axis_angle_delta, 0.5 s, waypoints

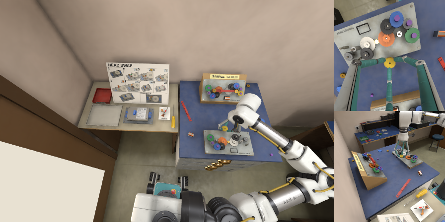R 484 -314 70, 0 1 -100, 68 73 1, 29, tips 0 -19 199, 19 11 200, -18 11 199. Base. Camera 110 0 908, 47 7 -88, 13 -99 -1

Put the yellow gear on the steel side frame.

position: -6.3 -11.4 2.1; rotation: -0.02 0.04 -1.00 10.3; gripper: 1.4; thumb: 0.0 1.0 -0.3; index: -1.5 -0.9 -0.5; middle: 1.3 -0.8 -0.4
base: 0.0 0.0 0.0
